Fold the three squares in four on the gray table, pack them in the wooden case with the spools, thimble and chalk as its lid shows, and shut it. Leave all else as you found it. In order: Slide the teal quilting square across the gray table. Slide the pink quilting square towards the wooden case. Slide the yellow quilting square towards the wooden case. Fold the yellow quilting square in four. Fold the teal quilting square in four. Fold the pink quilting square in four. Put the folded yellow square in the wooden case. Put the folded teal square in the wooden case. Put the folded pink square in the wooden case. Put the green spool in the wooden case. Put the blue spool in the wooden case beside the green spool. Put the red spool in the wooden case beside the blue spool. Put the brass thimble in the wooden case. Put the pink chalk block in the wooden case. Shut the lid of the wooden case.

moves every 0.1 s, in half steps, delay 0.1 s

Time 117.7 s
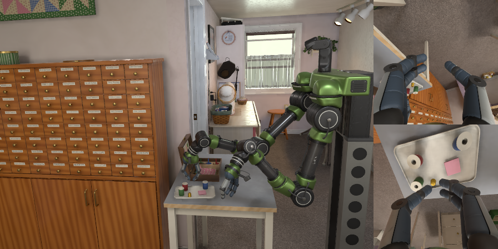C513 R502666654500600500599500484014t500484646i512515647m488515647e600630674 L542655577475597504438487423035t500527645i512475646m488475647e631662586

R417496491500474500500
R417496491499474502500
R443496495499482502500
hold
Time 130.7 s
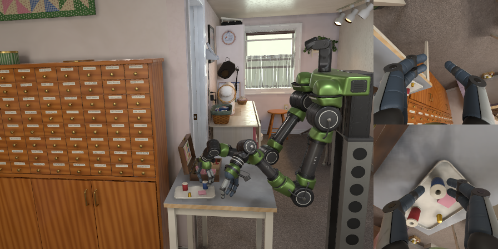C513 R522681671500600500571500430043t500469645i512530647m488530647e616646680 L542655577475597504438487423035t500527645i512475646m488475647e630662586

hold
Rt500504500i500496500m500495499
Rt500505500i500495500m500494499
Rt500505500i500495500
Rt500505500i500495500m500495500
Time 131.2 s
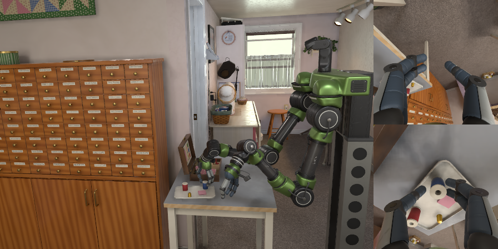C513 R522681671500600500571500430035t500473645i512526647m488525646e616646680 L542655577475597504438487423035t500527645i512475646m488475647e630662586

Rt500505500i500495500m500496500
Rt500505500i500495500m500496500
Rt500505500i500495500m500496500
Rt500500501i500495500m500501500
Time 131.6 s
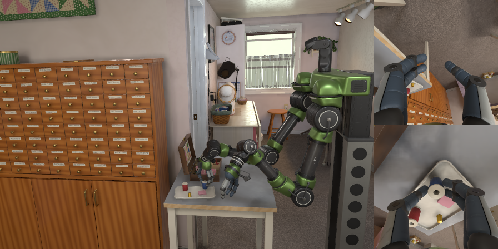C513 R522681671500600500571500430025t500478646i512520647m488522647e616646680 L542655577475597504438487423035t500527645i512475646m488475647e630662586

Rt500499500i500495500m500501500
Rt500502500i500499500m500499500
Rt500506498i500498499m500496499
Rt500508498m500495499
